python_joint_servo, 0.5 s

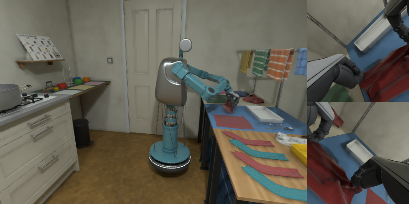R joints 60 17 -61 90 21 -83 57, 579 -68 853, 0 0 -100, 100 0 0, 0, tips 13 41 125, 23 46 124, 5 50 126. L joints 74 29 -81 92 35 -72 69, 586 112 850, 0 0 -100, -100 0 0, 0, tips 15 -45 122, 22 -52 124, 5 -54 124. Torso joints 279. Base. Camera 121 -1649 1322, -18 94 -29, 98 18 0
right.servo_j([1.045, 0.303, -1.057, 1.574, 0.372, -1.442, 0.995])
right.gripper.move(0.000)
right.move_thumb(0.013, 0.041, 0.125)
right.move_index(0.023, 0.046, 0.124)
right.move_middle(0.005, 0.050, 0.126)
left.servo_j([1.298, 0.499, -1.415, 1.606, 0.609, -1.255, 1.199])
left.gripper.move(0.000)
left.move_thumb(0.015, -0.045, 0.122)
left.move_index(0.022, -0.052, 0.124)
left.move_middle(0.005, -0.054, 0.124)
torso.move(0.279)
base.move(0.000, 0.000, 0.000)

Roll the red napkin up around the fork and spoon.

right.servo_j([1.040, 0.307, -1.057, 1.589, 0.371, -1.452, 0.999])
right.move_thumb(0.017, 0.062, 0.117)
right.move_index(0.020, 0.037, 0.119)
right.move_middle(0.005, 0.043, 0.122)
left.servo_j([1.296, 0.503, -1.415, 1.618, 0.609, -1.262, 1.202])
left.move_thumb(0.017, -0.055, 0.118)
left.move_index(0.020, -0.043, 0.120)
left.move_middle(0.005, -0.049, 0.122)
